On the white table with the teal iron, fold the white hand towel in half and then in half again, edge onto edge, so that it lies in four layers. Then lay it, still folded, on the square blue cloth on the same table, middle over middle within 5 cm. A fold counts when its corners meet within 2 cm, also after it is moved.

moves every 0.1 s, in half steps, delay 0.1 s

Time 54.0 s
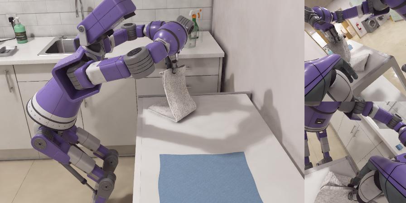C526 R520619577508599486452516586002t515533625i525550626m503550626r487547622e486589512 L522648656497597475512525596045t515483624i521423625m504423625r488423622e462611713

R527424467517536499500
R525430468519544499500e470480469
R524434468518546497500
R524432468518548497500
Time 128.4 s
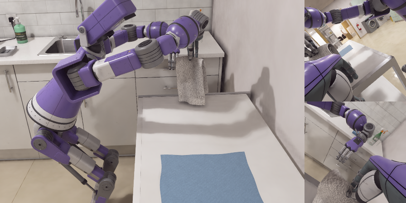C526 R543618608500600500498500600002t521535625i520554626m505551624r488547622e495590537 L522648655497597474512526596045t515483624i521423625m504423625r488423621e462613713

hold
R500498515 L508502510500492500500
R499496535 L517502521500484500500
R499496555 L527504534500476500500
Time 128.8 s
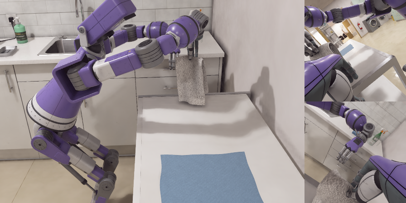C526 R543618611500600500498500600002t521535625i520554626m505551624r488547622e495590540 L524648657498597474507526596045t515483624i521423625m504423625r488423621e461613714

R498494568 L532506541500472500500
R499494574e499490570 L536506545500468500500
R499494574 L535506546500466500500
R499502570 L536504544500464500500
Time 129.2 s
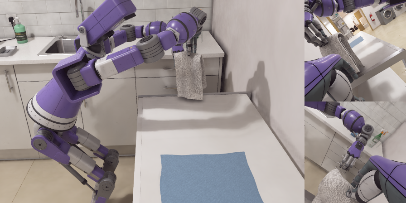C526 R543616626500600500498500600002t521535625i520554626m505551624r488547622e495588554 L531649666503597474486526595045t515483624i521423625m504423625r488423621e458614715

R498514564 L531504539500466500500
R500538548 L526504530502472499500
R499560535 L517504521501480497500
R501578519 L512502512501488497500
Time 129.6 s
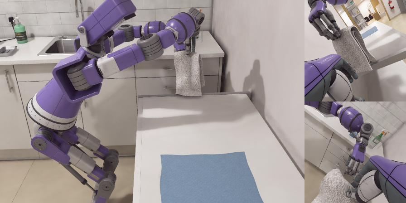C526 R543624636500600500498500600002t521535625i520554626m505551624r488547622e496593562 L537650673509597476467526591045t515483624i521423625m504423625r488423621e456614717

R501580508e510532478 L508500510500490500500
R501582502e512534478 L506500508500490500500
R498582501e511536480 L504500505500490500500
R499584503e509538485 L504502505500490500500
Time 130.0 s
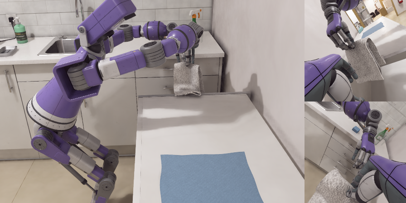C526 R543640638500600500498500600002t521535625i520554626m505551624r488547622e499600559 L538650674510597476460526588045t515483624i521423625m504423625r488423621e454614717

R501584502 L504500505500490500500
R502580495 L505500507500490500500
R500574485 L504500505500490500500
R500558470
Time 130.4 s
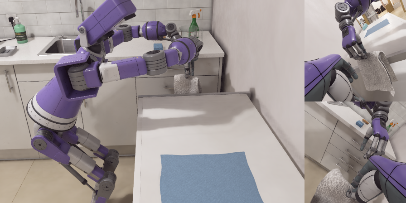C526 R543657637500600500498500600002t521535625i520554626m505551624r488547622e500608555 L539650676512597477454526585045t515483624i521423625m504423625r488423621e453614718

R500538459
R501522452
R500516448e500502452
R502512447e498500453 Le499492498
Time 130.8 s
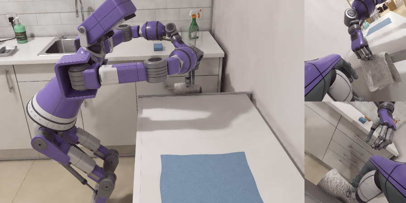C526 R543663627500600500498500600002t521535625i520554626m505551624r488547622e500611546 L540650676512597477453526585045t515483624i521423625m504423625r488423621e453614718

R502510447e497502456
R500508448498500501500e496500460
R501506450496500500500
R501504452494500500500t497523491
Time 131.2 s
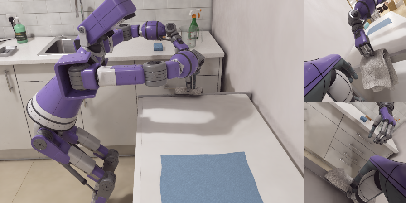C526 R543665617501600499498501600002t521535625i520553626m505551624r488547622e499611537 L540650676512597477453526585045t515483624i521423625m504423625r488423621e453613718

R502502454494500500500
R500502454494500500500
R500502454494500500500
R500502454494500500500
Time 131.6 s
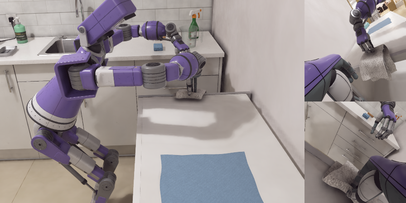C526 R543665607500600495498505600002t521535625i520553626m505551624r488547622e498611531 L539650676512597477453526585045t515483624i521423625m504423625r488423621e453613718

R502502454e494490474
R500502454496500500500e490490472
R500502452494500500500
R500502454494500500500
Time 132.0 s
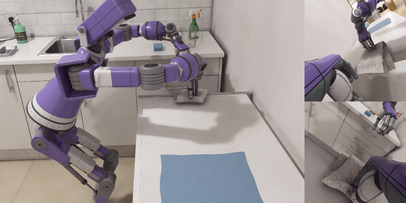C526 R543666598501600492498508600003t521534625i520553626m505551624r488547622e496609525 L539650676512597477453526585045t515483624i521423625m504423625r488423621e453613718

R500504454494500500500
R502502454494500500500
R500502454494500500500
R502502458
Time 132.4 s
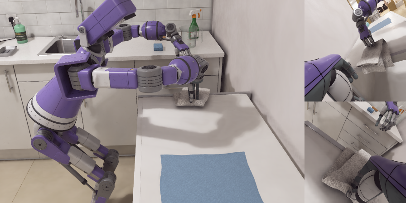C526 R544666588501599488498512599003t521534625i520553626m505551624r488547622e494610520 L539650676512597477453526585045t515483624i521423625m504423625r488423621e453613718

R501502465496500500500e494494485
R500502478e497492493
R499500492498500501500
hold
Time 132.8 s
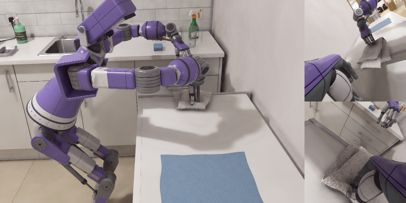C526 R543666583501599486498514599002t521534625i520553626m505551624r488547622e493609517 L539650676512597477453526585045t515483624i521423625m504423625r488423621e453613718

hold
hold
hold
R501502482
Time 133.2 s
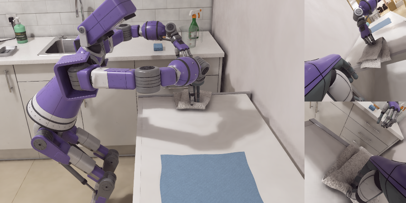C526 R543666583500599486498514599002t521534625i520553626m505551624r488547622e493609517 L539650676512597477453526585045t515483624i521423625m504423625r488423621e453613718

R502502462
R502500447 L500500500
R500500444
R500502444
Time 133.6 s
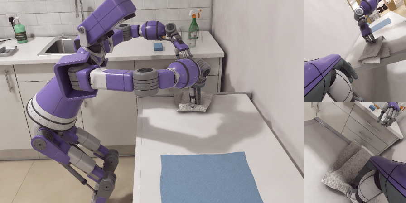C526 R544666574500599486498514599002t521534625i520553626m505551624r488547622e490610511 L539650676512597477453526585045t515483624i521423625m504423625r488423621e453613718

R502502447e486496476
R501500452
R501500461r500501500
R500502478t496513495i500495498m499503500r499508501
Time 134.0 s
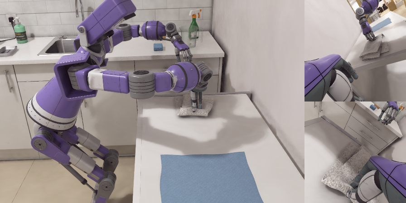C526 R544666564500599486498514599002t521534625i520553626m505551624r488547622e487610506 L539650676512597477453526585045t515483624i521423625m504423625r488423621e453613718

Rt495495499i501512501m499517502r499521502
R502500499t494483499i501525500m500521501r499528501
Rt495480500i501523499m500519501r500520500
Rt498484500m500514500r501510498
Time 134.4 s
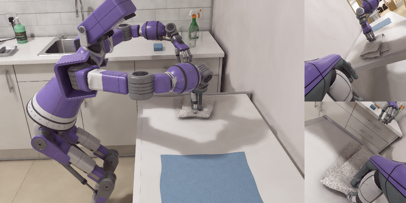C526 R544666563500599486498514599035t515522624i521573626m504570625r487572623e487610506 L540650676512597477453526585045t515483624i521423625m504423625r488423621e453613718

Rt500494500r501506499
Ri500501500
hold
hold
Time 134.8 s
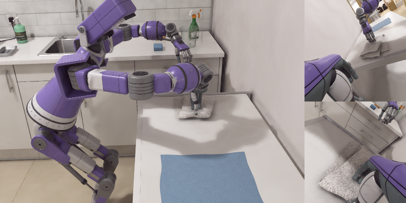C526 R544666563500599486498514599047t515516624i521578626m504578626r488578622e487610506 L540650676512597477453526585045t515483624i521423625m504423625r488423621e453613718

hold
hold
hold
R500498500
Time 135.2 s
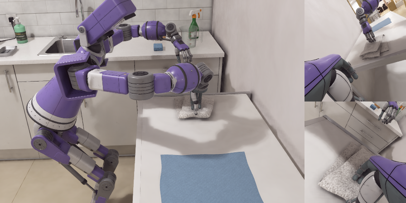C526 R544666563500599486498514599047t515516624i521578626m504578626r488578622e487610506 L540650676512597477453526585045t515483624i521423625m504423625r488423621e453613718

R500494500
R500486500
R499478503
R499466509
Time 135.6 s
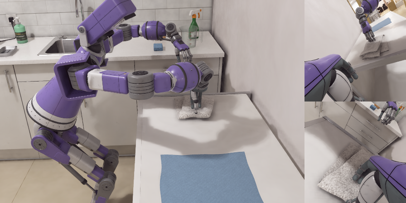C526 R544664563500599486498514599047t515516624i521578626m504578626r488578622e487609506 L540650676512597477453526585045t515483624i521423625m504423625r488423621e453613718

R500456522
R509454546501506502500
R514460570503510501500e523476545
R520474589503514501500e528482556
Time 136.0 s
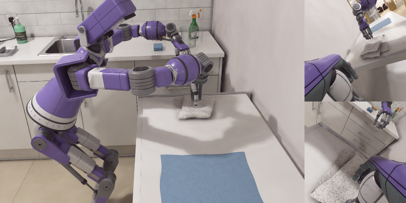C526 R545655572499599487502513599047t515516624i521578626m504578626r488578622e489605512 L540650676512597477453526585045t515483624i521423625m504423625r488423621e453613718

R522490595503516503500e531492565
R523500590503516503500e530498566
R520504578503514503500e522500558
R515500561503512501500e517498547
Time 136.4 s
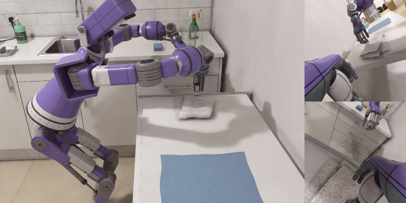C526 R550654590496599489512511599047t515516624i521578626m504578626r488578622e495604525 L540650676512597477453526585045t515483624i521423625m504423625r488423621e453613718

R511500541503508501500e509498531
R507500521
hold
hold
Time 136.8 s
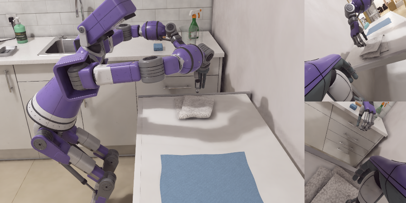C526 R551654596495599490515511598047t515516624i521578626m504578626r488578622e497603529 L540650676512597477453526585045t515483624i521423625m504423625r488423621e453613718

hold
R499510513502504499500r500501500
R497522525504510498500
R496532528504510498500
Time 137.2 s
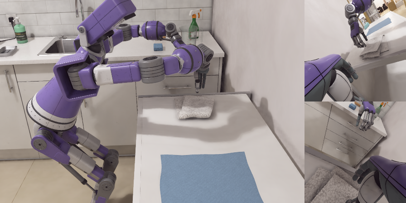C526 R551656599495600492519509598047t515516624i521578626m504578626r488579622e497604530 L540650676512597477453526585045t515483624i521423625m504423625r488423621e453613718

R497532519504506498500
R498532512
R500532506
R501534502
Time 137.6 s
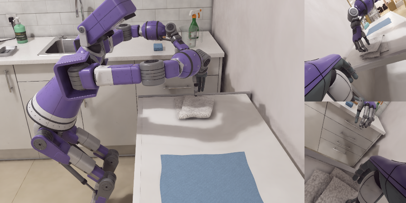C526 R550663601495600493521508597047t515516624i521578626m504578626r488579622e498608530 L540650676512597477453526585045t515483624i521423625m504423625r488423621e453613718

R500532500
R500530500
R500528500
R500518500
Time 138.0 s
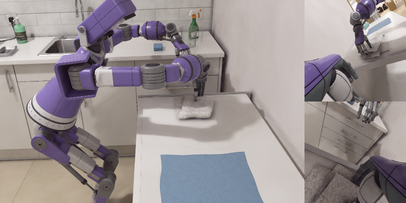C526 R551669602495600493521508597047t515516624i521578626m504578626r488579622e498611530 L540650676512597477453526585045t515483624i521423625m504423625r488423621e453613718

hold
hold
Rt500499500
Rt500503500i500497500m500497500r500497500
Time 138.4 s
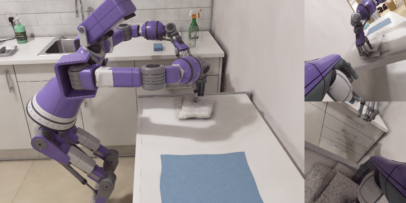C526 R551670602495600493521508597047t515516624i521578626m504578625r488579622e498612530 L539650676512597477453526585045t515483624i521423625m504423625r488423621e453613718

Rt500505500i500494500m500495500r500495500
Rm500495500r500495500
R500504500498500501500t500505500i500494500m500495500r500495500
Rt500505500i500494500m500495500r500494500e503492507
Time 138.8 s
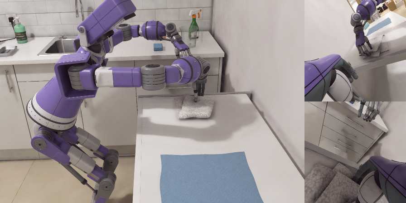C526 R550670601495600493521508597040t515517625i521572626m504573625r488573622e498612530 L539650676512597477453526585045t515483624i521423625m504423625r488423621e453613718

R500502500496500502500t500505500i500494500m500495500r500494500
R500502500496500502500t500506500i500494500m500495500r500494500
R501502502496500502500t500507500i500493500m500495500r500494500
R501504502496500502500i500493500m500494500r500494500
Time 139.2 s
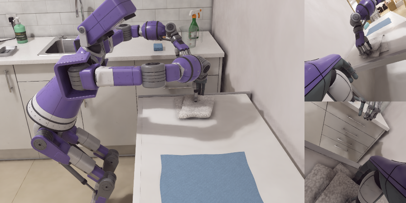C526 R551670601494599490521511597032t515519625i521566626m504568626r488566622e498610532 L539650676512597477453526585045t515483624i521423625m504423625r488423621e453613718

R500504500494500500500t500508499i500493499m500494499r500494500
R500504500494500500500t500504499i500492499m500494499r500494500
R500504500493500503500i500493499m500494500r500494500
R500504500493500503500r500494499
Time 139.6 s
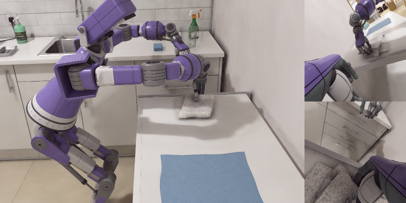C526 R551670602494599486521515597024t515521625i521558626m504561625r488559622e499609534 L539650676512597477453526585045t515483624i521423625m504423625r488423621e453613718

R500504500i500494500m500495501r500494499
R500504500496500500500i500495500m500495500r500494500
Ri500494500m500494500r500495500
R499506498i500493499m500494500r500495500
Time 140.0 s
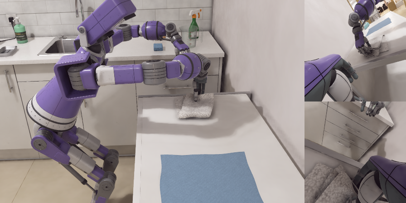C526 R550670602493598483521518596019t515521625i522554626m504556626r488552622e499609536 L539650676512597477453526585045t515483624i521423625m504423625r488423621e453613718

Ri500493498m500494499r500494500
Rm500493499
Rt500509499i499496499m500498499
R501504497t501517497i498493497m500497498
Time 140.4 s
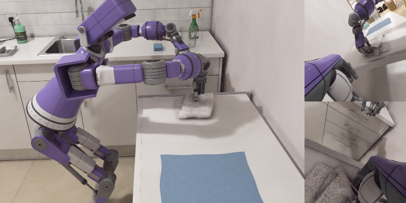C526 R550670602493598483521518596015t515520625i522550625m504550626r487547622e499609536 L539650676512597477453526585045t515483624i521423625m504423625r488423621e453613718

Rt502525494i498488495m501495496
Rt502527493i498486494m501494497
hold
R499496498m500495498
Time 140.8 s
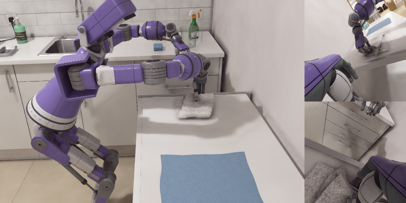C526 R551670602493598483521518596009t515524625i521548625m504548624r487547622e499609536 L539650676512597477453526585045t515483624i521423625m504423625r488423621e453613718

R500480494t502525493m500494498
R499466492t503526493
R499456492
R497456493m501494498
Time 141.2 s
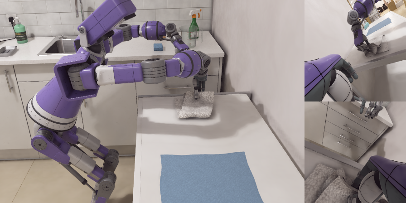C526 R550664600493598483521518596007t514526625i520548625m504547625r487547622e498606534 L540650676512597477453526585045t515483624i521423625m504423625r488423621e453613718

R497460493t503525492
R500472494
Rm500494497
R500496500
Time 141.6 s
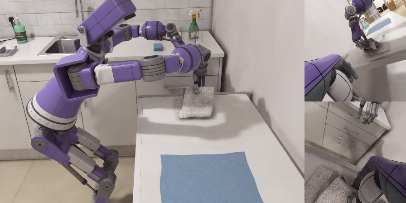C526 R550658599493598483521518596007t515526625i520548625m505547625r487547622e498603533 L539650676512597477453526585045t515483624i521423625m504423625r488423621e453613718

hold
Rt503526493
hold
hold
